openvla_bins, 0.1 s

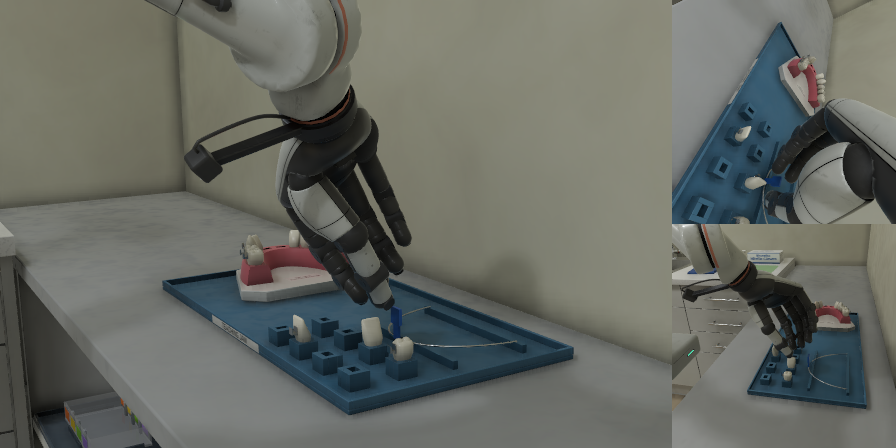R 33 61 848, 48 84 26, -31 -12 94, 22, tips 21 45 177, 30 88 178, 6 88 178, -17 89 172, -39 92 155. Base. Camera 1159, -2 -98 -19

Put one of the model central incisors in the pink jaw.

129 131 129 128 128 128 42 128 128 128 128 128 128 128 128 128 128 128 128 128 128 128 128 128 128
